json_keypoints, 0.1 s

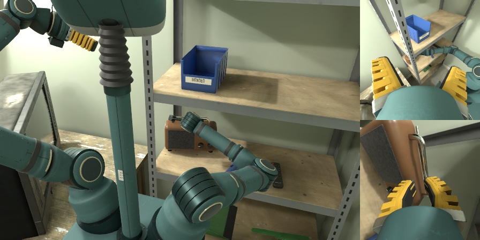R 659 3 196, 85 22 -48, 46 11 88, 19. L 269 224 658, 70 -57 -44, -69 -69 -21, 87. Camera -513 -302 875, 84 26 -49, 30 -95 1
{"right": {"points": [557.3, -23.4, 252.9, 650.3, 0.9, 178.4, 668.4, 5.3, 212.7]}, "left": {"points": [185.8, 291.6, 710.8, 232.3, 186.8, 646.8, 306.4, 260.6, 669.1]}}

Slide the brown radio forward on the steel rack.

{"right": {"points": [572.0, -20.9, 257.2, 663.3, 3.7, 181.0, 681.3, 8.4, 213.1]}, "left": {"points": [186.0, 291.6, 711.0, 232.5, 186.7, 647.0, 306.7, 260.5, 669.3]}}
